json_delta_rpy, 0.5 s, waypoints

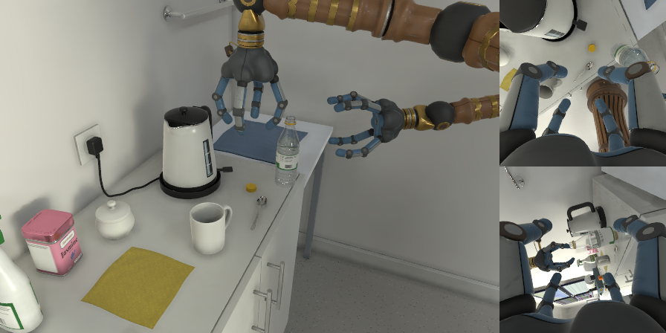R 799 153 179, 40 90 -14, -80 27 -54, 152, tips 0 -85 179, 86 0 179, 0 86 179, -86 0 179. L 781 437 245, -1 0 -100, 77 -64 -1, 84, tips 0 52 179, 52 0 179, 0 -52 179, -52 0 179. Camera 0 777 619, 79 -35 -51, -39 -92 3

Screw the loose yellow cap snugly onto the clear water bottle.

{"right": {"position": {"x": 4.8, "y": 39.9, "z": -65.0}, "rotation": {"roll": 2.4, "pitch": -14.0, "yaw": 12.4}, "thumb": {"thumb_x": 0.0, "thumb_y": -0.1, "thumb_z": 0.0}, "index": {"index_x": 0.2, "index_y": 0.0, "index_z": 0.0}, "middle": {"middle_x": 0.0, "middle_y": 0.4, "middle_z": 0.0}, "ring": {"ring_x": -0.2, "ring_y": 0.0, "ring_z": 0.0}}, "left": {"position": {"x": 48.7, "y": -26.2, "z": -69.1}, "rotation": {"roll": 0.0, "pitch": -0.4, "yaw": 10.7}, "thumb": {"thumb_x": 0.0, "thumb_y": 0.2, "thumb_z": 0.1}, "index": {"index_x": -0.3, "index_y": 0.0, "index_z": 0.6}, "middle": {"middle_x": 0.0, "middle_y": 0.3, "middle_z": 0.6}, "ring": {"ring_x": 0.3, "ring_y": 0.0, "ring_z": 0.6}}}
